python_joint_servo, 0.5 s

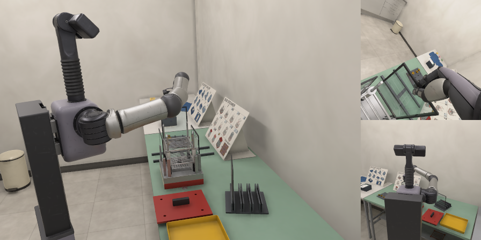R joints 95 8 98 62 -71 -63 -26, 544 162 1108, -1 7 -100, 19 98 7, 0, tips 12 34 104, 18 44 106, 2 42 104, -10 41 102. Torso joints 826. Base. Camera -156 -1134 1503, 47 83 -29, 86 -51 -6
arm.servo_j([1.659, 0.131, 1.706, 1.088, -1.244, -1.095, -0.458])
arm.gripper.move(0.000)
arm.move_thumb(0.012, 0.034, 0.104)
arm.move_index(0.018, 0.044, 0.106)
arm.move_middle(0.002, 0.042, 0.104)
arm.move_ring(-0.010, 0.041, 0.102)
torso.move(0.826)
base.move(0.000, 0.000, 0.000)

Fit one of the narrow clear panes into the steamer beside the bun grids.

arm.servo_j([1.637, 0.132, 1.698, 1.086, -1.238, -1.081, -0.478])
arm.move_thumb(0.015, 0.071, 0.079)
arm.move_index(0.015, 0.015, 0.089)
arm.move_middle(0.004, 0.033, 0.098)
arm.move_ring(-0.009, 0.034, 0.098)
